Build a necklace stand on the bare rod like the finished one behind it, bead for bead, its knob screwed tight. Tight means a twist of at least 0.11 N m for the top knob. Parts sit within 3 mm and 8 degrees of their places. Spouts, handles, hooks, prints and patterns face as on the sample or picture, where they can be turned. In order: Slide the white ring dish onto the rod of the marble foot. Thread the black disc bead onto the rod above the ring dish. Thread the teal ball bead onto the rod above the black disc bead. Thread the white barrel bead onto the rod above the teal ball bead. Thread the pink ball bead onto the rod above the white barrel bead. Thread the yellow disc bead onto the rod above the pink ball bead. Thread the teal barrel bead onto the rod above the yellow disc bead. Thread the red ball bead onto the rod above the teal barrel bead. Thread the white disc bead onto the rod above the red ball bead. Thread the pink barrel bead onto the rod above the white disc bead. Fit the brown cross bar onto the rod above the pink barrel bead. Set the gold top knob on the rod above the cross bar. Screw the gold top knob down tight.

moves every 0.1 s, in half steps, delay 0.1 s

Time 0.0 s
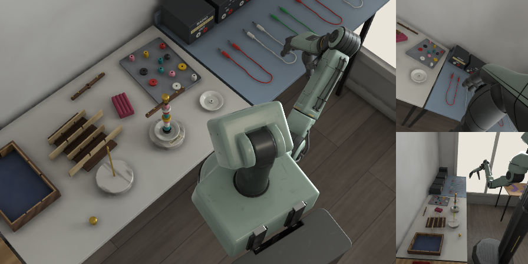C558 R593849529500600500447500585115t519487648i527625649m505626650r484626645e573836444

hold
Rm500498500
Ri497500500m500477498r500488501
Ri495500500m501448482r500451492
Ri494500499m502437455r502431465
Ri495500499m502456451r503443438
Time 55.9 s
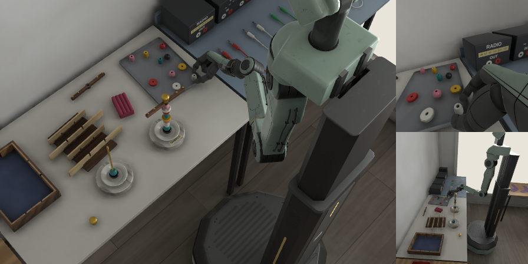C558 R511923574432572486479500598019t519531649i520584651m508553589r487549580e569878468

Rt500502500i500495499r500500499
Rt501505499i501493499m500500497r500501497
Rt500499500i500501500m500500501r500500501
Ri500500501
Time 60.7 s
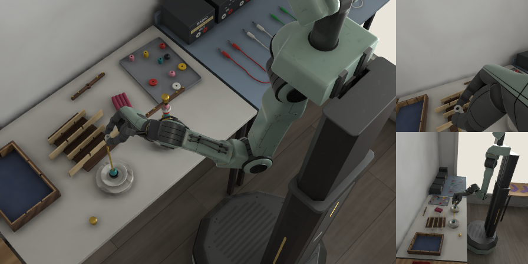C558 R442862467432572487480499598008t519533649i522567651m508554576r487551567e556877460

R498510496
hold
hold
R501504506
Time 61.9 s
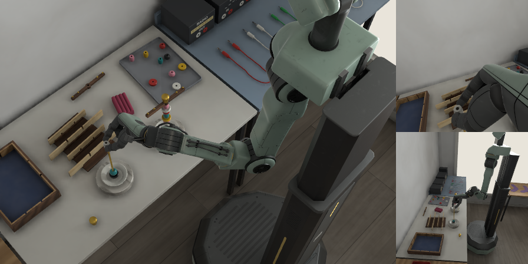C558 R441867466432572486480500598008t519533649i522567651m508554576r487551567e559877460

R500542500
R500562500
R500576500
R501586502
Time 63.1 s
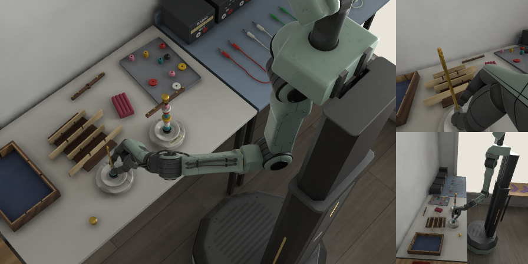C558 R441907466432572486480500598008t520533649i522567651m508554576r487551567e573878463

hold
R500500500t501506499i501495498
R500502500t500500499i500499500
Rt500499500i500501500
R503500501
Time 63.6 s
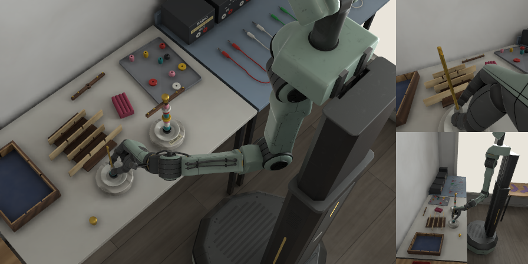C558 R441907466432572486480500598009t519533649i522568651m508554576r487551567e573878463

R510482502t500499500i500501499
R517460504i500501500
R525438507t500496500i499505500m500500501r500500501
R529420511t500493500i498511500m500499506r500498506
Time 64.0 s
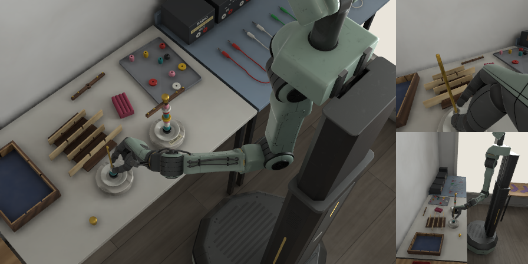C558 R443903467432572486480500598011t519531648i522569650m508554576r487551567e575878464

R530412518501500497500t500492500i498515499m500499505r500497508
R528410525t500495500m500499509r500498508
R524410535499502498500t500499500i499505500r500499506
R524414544499504498500t501501500m500500506r500500504
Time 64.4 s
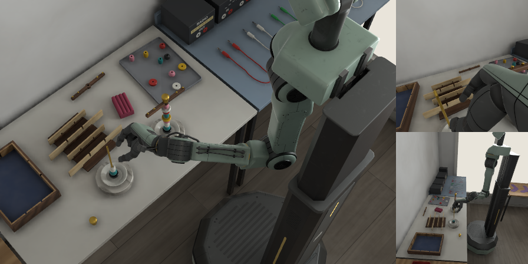C558 R450884471433573486480500598025t519523649i520583650m508552583r487549575e576878464

R522424560502506499500t500503500
R517434573502506499500t500503500r500500501
R517450584500508500500t500503500m500501501
R518462591501510502500
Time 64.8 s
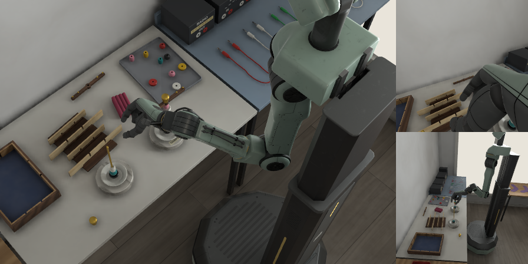C558 R454867484433573488483500599024t519526649i520585650m508552589r487548579e571878463

R519476594501512502500
R524490594501512502500t500501500
R530502594501512502500
R536512593501514502500
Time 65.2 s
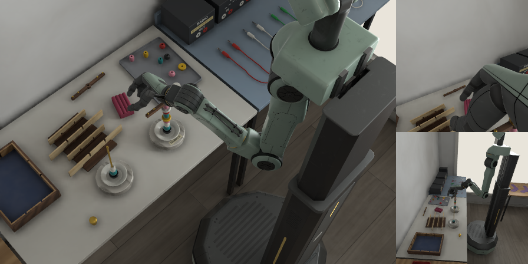C558 R458861505431572493490501600022t520527649i520584650m508553589r487548579e568878463

R541520589501514502500
R546528585503514501500
R547536582503514501500
R547542578501514502500
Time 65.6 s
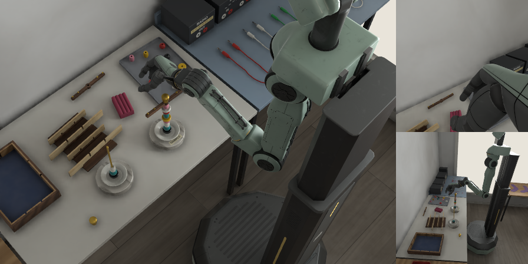C558 R468866527430572500500500600022t520528649i520584650m508553589r487548579e572878461

R546548576501514502500
R547552573501514502500
R546556571501512502500
R545560568503512501500
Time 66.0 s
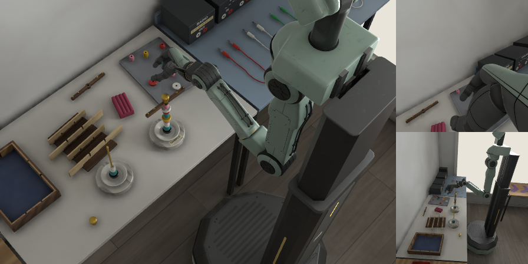C558 R477875543429571506509501600022t520528649i520584650m508553589r487548579e575878458

R545566563503512501500
R544568561501510502500
R543572560501510502500
R542576556
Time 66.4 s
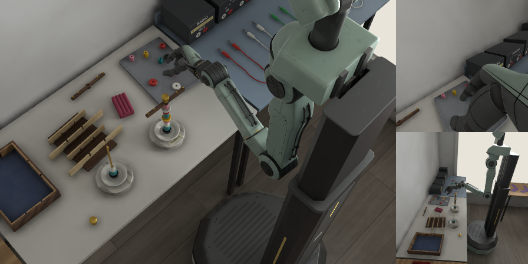C558 R487888558429569511516500599022t520528649i520584650m508553589r487548579e575877456

R540580552502508499500
R535580550500508500500
R524582544501506502500
R512578538
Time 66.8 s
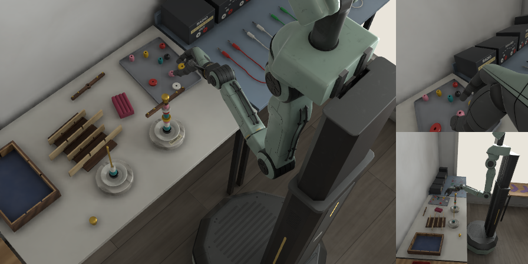C558 R495905570429569514520501598022t520528649i520584650m508553589r487548579e573878456

R500564524
R490544513
R493522503
R497506499
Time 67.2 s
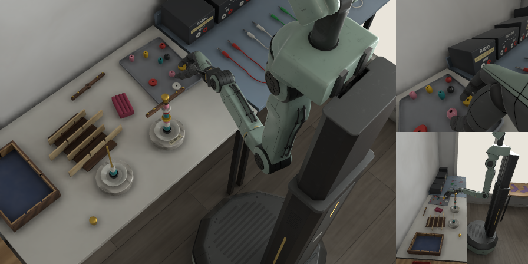C558 R496919577428568516522500598022t520528649i520584650m508553589r487548579e571878460

R500500500500502500500
hold
hold
R485514500499500498500
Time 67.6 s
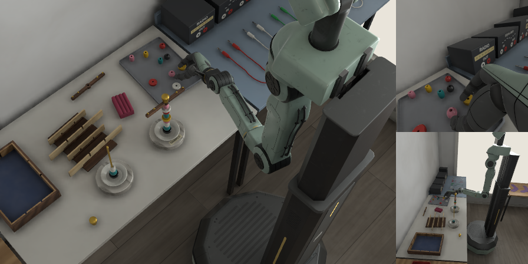C558 R495919577429568517523500597022t520528649i520584650m508553589r487548579e571878460

R472526501
R469528505
R475524507
R486514504
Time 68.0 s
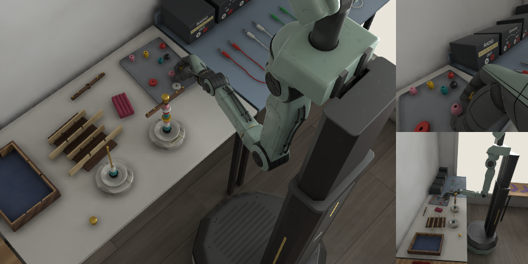C558 R490925577429569516523500597022t520528649i520584650m508553589r487548579e569878464

hold
hold
Rt499501500i500498500
Rt500504500i501495500
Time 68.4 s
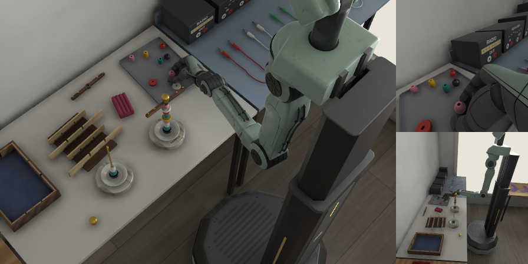C558 R489926578429569516523500597022t520528648i520584650m508553589r487548579e569878465

Ri501494500
Rt500504500i501494500
Rt499504500i500495500
Rt499504500i500495500
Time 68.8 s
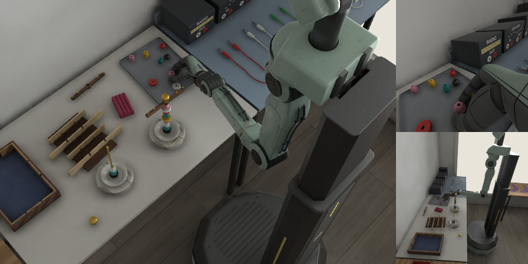C558 R489926578429569516523500597015t520532649i521578650m508553589r487548579e569878465

Rt499504500i500495500
Rt500501499i501497499
Rt500505498i501494498m500500498r500500498
Rt500509498i501492497m500500496r500500496
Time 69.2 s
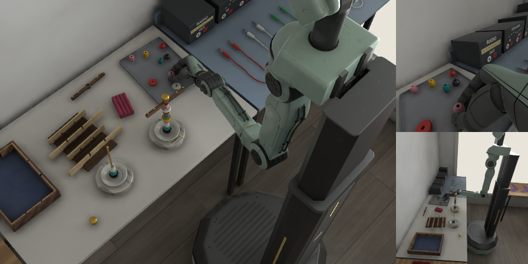C558 R489926578429569516523500597011t520534649i521575651m508553589r487548579e569878465

R500498500t500506499i500496499
R499480498t500504499i500498499m500500496r500500496
R496460495m500500496
R490438487501496497500i501496499m500500496r500501497
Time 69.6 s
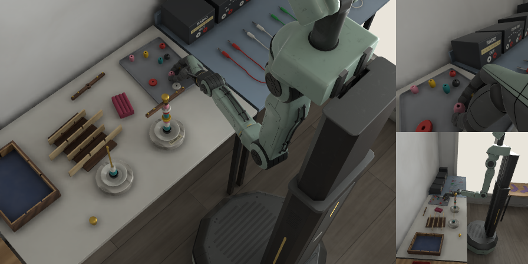C558 R489924578429569516523500597011t520534648i521575650m508553585r487548575e569878464

R485424476501494497500
R476418465499492498500r500501499
R467418455498492496500t501505499i501495499m500500498r500501499
R464420452498492496500t501507499i500494499r500501498
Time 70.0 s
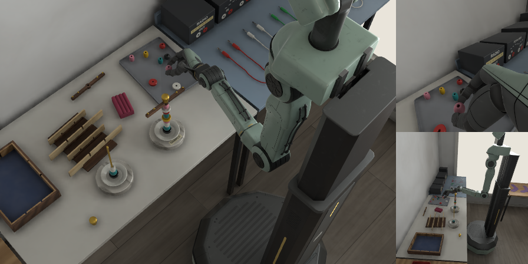C558 R486908572430570514519500598011t520534648i521575650m508553581r487549572e570878462

R461424450499492498500i500493498m500500497r500501497
R456426445499494498500t501508498i501492497m500501497
R453430442500494500500t501509498i501491497m500501497r500501498
R451438438498494501500
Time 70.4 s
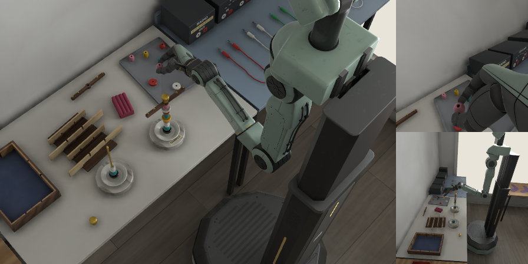C558 R478891561431572511515499599011t520534648i521574650m508553578r487551569e570878462

R453446431499494503500
R452452425499492503500r500500499
R455460421499490503500
R455466417500488504500
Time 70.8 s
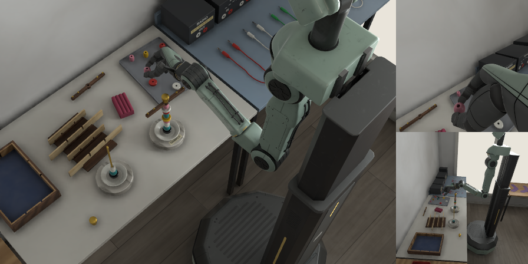C558 R468879545430571508511499599011t520534648i521574649m509554576r487551568e569878463

R456472414500488504500
R460476413499486503500
R463480409499486503500
R465484409499486503500
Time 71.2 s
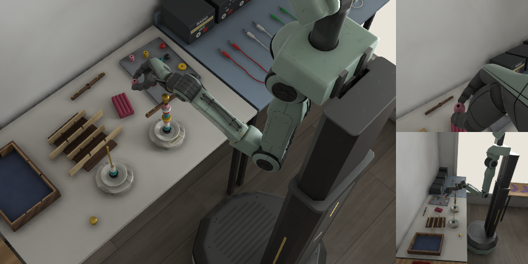C558 R459872526428570502503499600011t520534648i521574649m509554576r487551567e570878463

R466486408499486503500
R468486407498486501500
R470486406498484501500
R470486406498484501500
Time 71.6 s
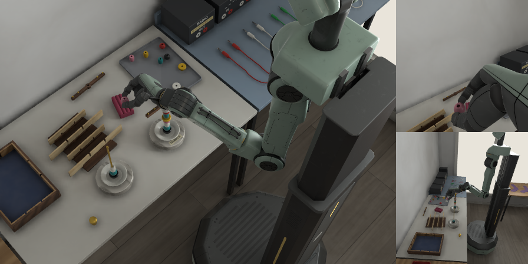C558 R452868505427569496494499600011t520534648i521574649m509554576r487551567e570878463

R471486404500484500500
R472484405500484500500
R473484407498482501500
R474492411498482501500
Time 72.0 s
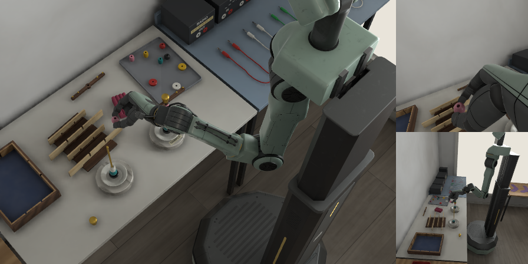C558 R446864483428568488483499598011t520534648i521574649m509554576r487551567e566878462

R476500419499484498500
R482512444499490498500
R491522469498494501500
R497518488t501508498i501494499
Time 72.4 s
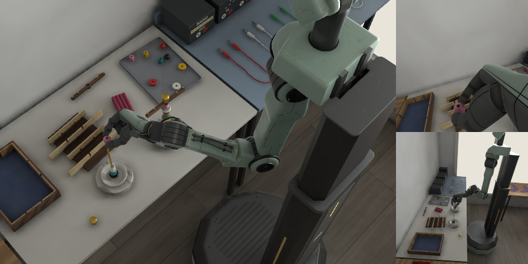C558 R442864466430569481473499596011t520534648i521574649m509554576r487551567e562877461

Rt501505499i500497500
Rt501503499m500499502r500500502
Rm500499503r500499503
Rm500499503r500499503
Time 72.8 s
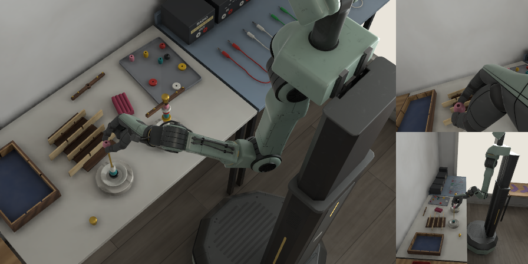C558 R441867465430568479472500596011t521534648i521575650m509553577r487551568e564878461

R499502503r500499502
R500504504t500505500i501495499m500500502
R499508503
R500510500
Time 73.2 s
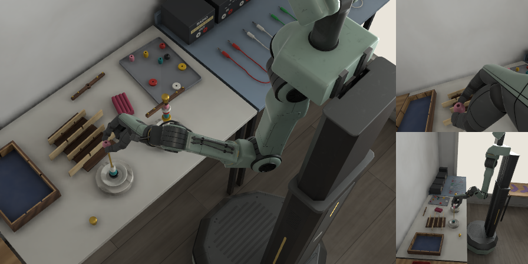C558 R441867465430568479472500596011t521534648i521575650m509553580r487550571e564878461

R500510500
R500512500
R500522500
R500534500
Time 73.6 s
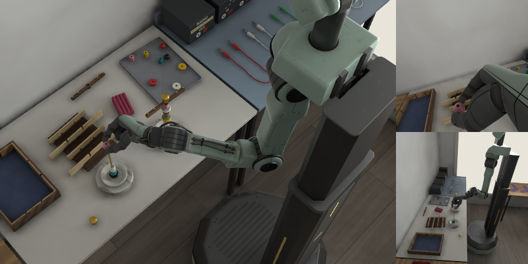C558 R441870465430568479472500596011t520534649i521575650m509553581r487550571e566878462

R500550500
R500566500
R500574500
R500576500
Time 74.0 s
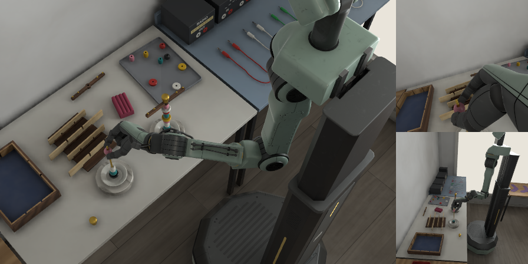C558 R441882465430568479471500596011t520534649i521575650m509553581r487550571e573878463

R500574500
R500570500
R500556500
R500540500
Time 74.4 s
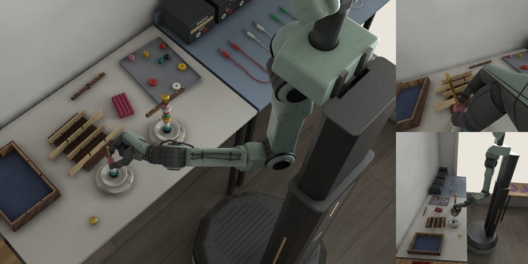C558 R441897465430568479471500596011t520534649i521575650m509553581r487550571e576878464

R500520500r500500501
R500506500
hold
hold
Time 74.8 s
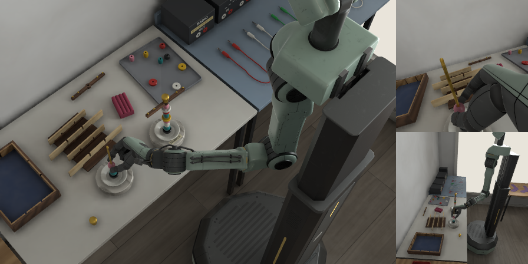C558 R441902465430568479472500596011t520534649i521575650m509553581r487550572e577878464

Ri500496499
Rt500499500i499504501
Rt500488502i498521503m499500503r500500501
Rt500471502i499529502r500499504
Rt499458499i499533499r500499506
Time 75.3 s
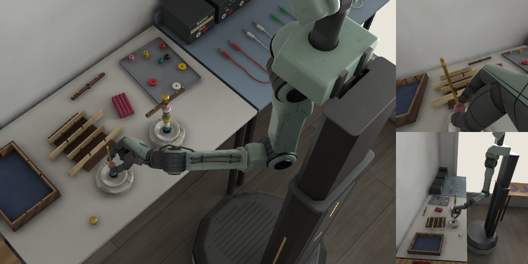C558 R441902465430568479472500596018t520531650i520583652m508553582r487550572e577878464

Rt500467497i501521498m500500503r500499506
Rt500482497i501519496m500500506
Rt500493498i500512497
Rm500500503
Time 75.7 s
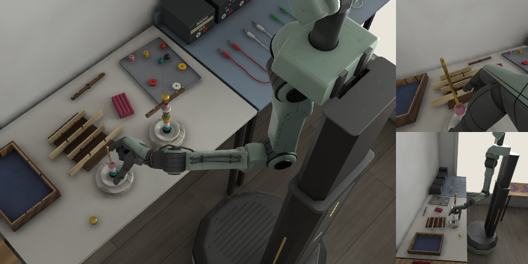C558 R441902465430568479472500596077t520489648i520618651m508553586r487549579e577878464

hold
hold
hold
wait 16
R502480506501500497500t500507502i500498501
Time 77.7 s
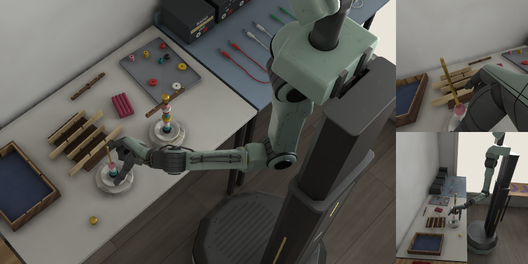C558 R441902465430568479472500596082t520487647i520623649m508553589r487549579e577878464

R506456513501500493500t500510501i500494501
R507430521503500488500t500512501i500491501
R507414532505498487500t500511500i500491500
R508410544503498488500t500511500i500491500
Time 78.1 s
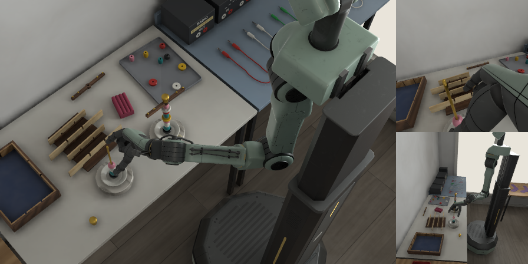C558 R442891469434573480471500596066t520499649i520615650m508553589r487549579e574878463

R512416558503498486500t500510500i500491500
R519428574503496488500t500509496i500490498
R523446588503494492500t500510489i500490492
R525464594502494495500t501510484i501490486
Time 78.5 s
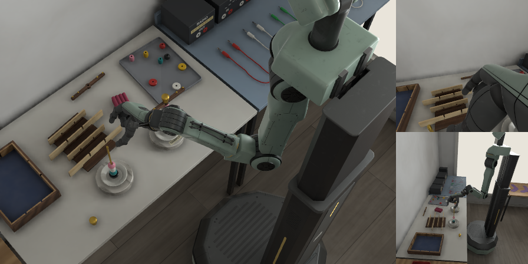C558 R446874483442579480468500595046t520512646i520601649m508553589r487549579e566878463

R528478595503494497500i502491483
R531490598503494497500t501505491i501497492
R533498597501494497500t501505495i501497495
R537504595501494497500t501505497i500499501
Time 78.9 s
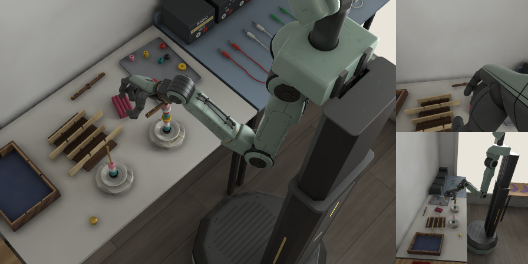C558 R452870505445581478463501593031t522522631i521591632m508553589r487549579e563877465

R540510596503496497500t500499500i500500499
R544516596505496496500t500500499i500498499
R549520592505494496500t499499502i500498499
R550526590502494495500t500499500i500500499
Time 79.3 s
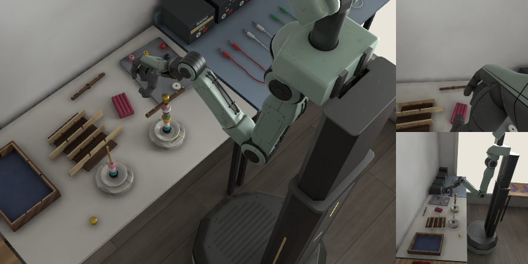C558 R462873526449583476458500591028t522524629i522589631m508553589r487549579e562877469

R550534585502496495500t500501500i500499500
R551542582504496494500
R550548581504496494500i500499500
R549552577504496494500
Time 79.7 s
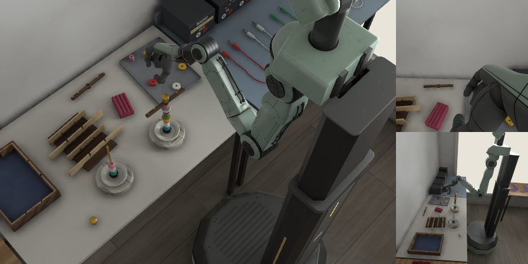C558 R473881546453585475454500589026t522525629i522588631m508553589r487549579e562877473

R549556572506496493500
R549558572506496493500
R548558571503496492500
R549558572503496492500
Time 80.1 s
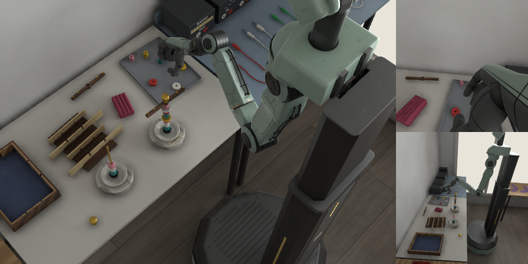C558 R484894562458587476450500587026t522525629i522588631m508553589r487549579e562876479

R549560572506498493500
R547558573506498493500
R546560571505498491500
R541562565506498493500
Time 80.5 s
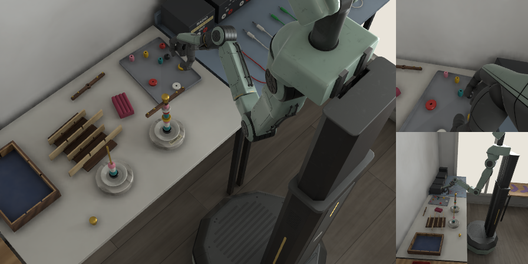C558 R494907579463590477448500585026t522525629i522588631m508553589r487549579e562874487

R535566555504500494500
R520558537504500494500
R505548515
R497528503
